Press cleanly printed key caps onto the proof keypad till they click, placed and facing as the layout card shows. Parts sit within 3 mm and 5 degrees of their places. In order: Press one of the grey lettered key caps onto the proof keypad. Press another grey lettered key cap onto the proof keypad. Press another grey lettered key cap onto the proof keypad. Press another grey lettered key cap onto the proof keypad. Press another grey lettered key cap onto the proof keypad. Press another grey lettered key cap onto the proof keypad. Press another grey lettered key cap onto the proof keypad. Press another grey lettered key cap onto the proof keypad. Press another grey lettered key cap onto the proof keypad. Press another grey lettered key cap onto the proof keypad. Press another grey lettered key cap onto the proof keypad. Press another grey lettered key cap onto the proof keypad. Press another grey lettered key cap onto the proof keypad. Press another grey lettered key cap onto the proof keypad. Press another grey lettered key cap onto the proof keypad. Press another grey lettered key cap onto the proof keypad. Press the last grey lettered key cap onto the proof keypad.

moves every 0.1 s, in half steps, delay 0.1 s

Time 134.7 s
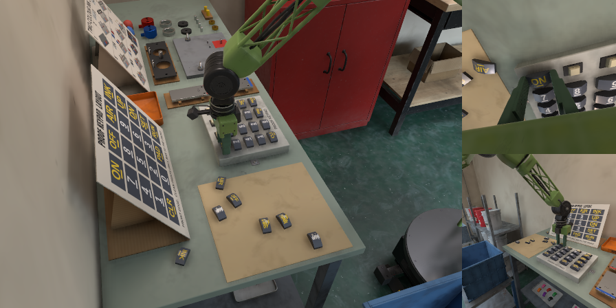C545 R498685437500600500471500596040e583544437

hold
R500500500500500500500
hold
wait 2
R500500500500500500510
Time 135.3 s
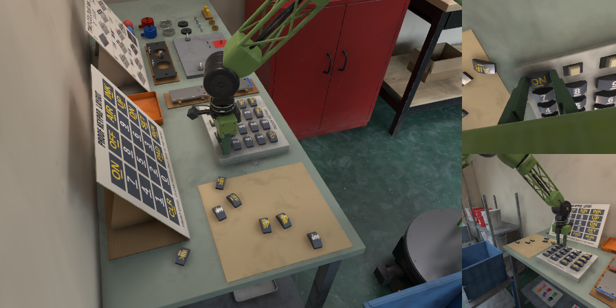C545 R498685437500600500471500596040e583544437

R500500500500500500506
hold
hold
R500494500
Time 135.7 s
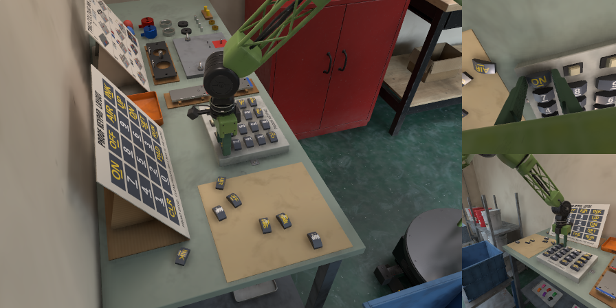C545 R498685437500600500471501596046e583544437

R498480500
R498470500
R500470500
R503478494500504500488
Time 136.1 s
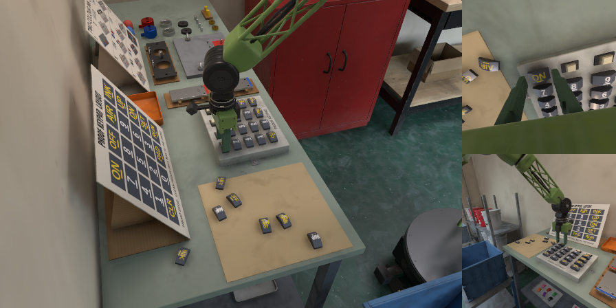C545 R497681437500600500471500596046e584542437

R504488480500516500500
R506496460500534500482
R508500436500554500500
R514502421500566500500
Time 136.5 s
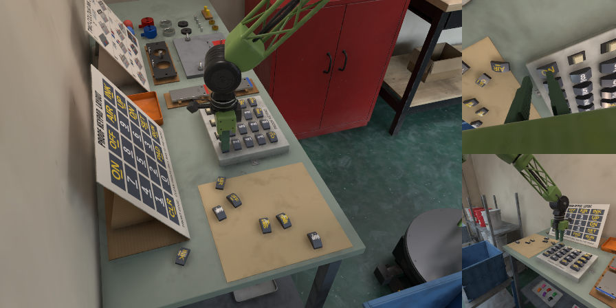C545 R498679431500600500490500599027e586540434

R514510415502570500500
R514518419500570500500
R514524419500568500500
R514526419500568500500
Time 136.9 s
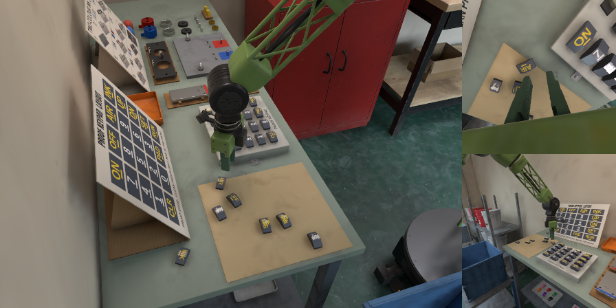C545 R501681413500600500541500591027e586540423

R514530419500568500500
R510528433500558500500
R509522451498542500500
R504512474498524500500
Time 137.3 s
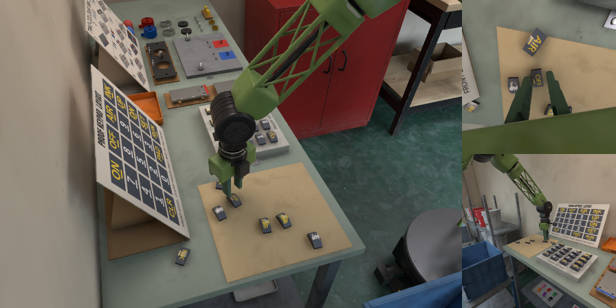C545 R504687397500600501578500563027e586543412

R501504490
hold
R500500500500500500500
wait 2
R500506500
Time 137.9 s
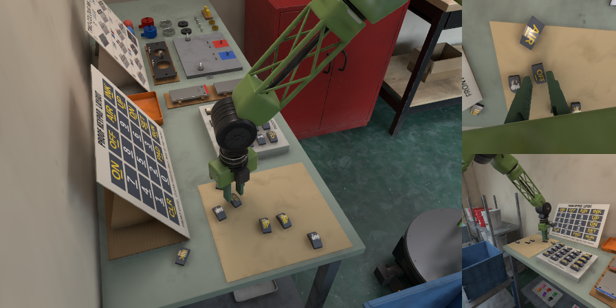C545 R504688394500600500582500557027e585544410

R500514500
R500520498
R502522498
R502518500
